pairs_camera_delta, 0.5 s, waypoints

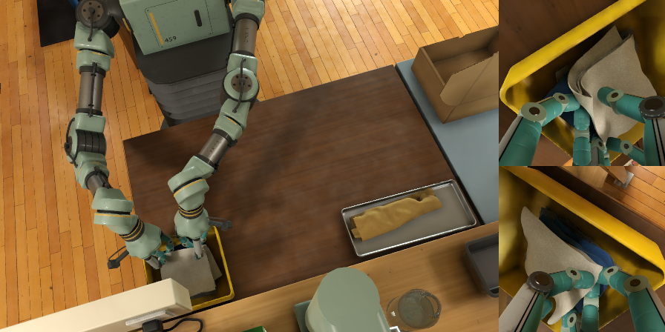R -226 252 1106, 34 62 70, -16 -70 70, 15, tips 0 6 136, 6 20 147, -7 19 148. L -146 217 1117, -3 72 69, 30 66 -69, 16, tips 0 28 147, 9 -5 147, -8 -5 146. Base. Camera 1953, -7 -41 -91

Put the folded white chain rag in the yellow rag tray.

R: position x=+0 y=+0 z=+0 grip=+2 thumb thumb_x=+0 thumb_y=-20 thumb_z=+6 index index_x=+11 index_y=-10 index_z=-1 middle middle_x=-9 middle_y=-9 middle_z=-2 | L: position x=+0 y=+0 z=+0 rotation rx=-0.1 ry=+0.1 rz=+0.1 grip=+1 thumb thumb_x=+0 thumb_y=+0 thumb_z=+0 index index_x=+0 index_y=+0 index_z=+0 middle middle_x=+0 middle_y=+0 middle_z=+0 | base forward=+0 left=+0 turn_left=+0.0
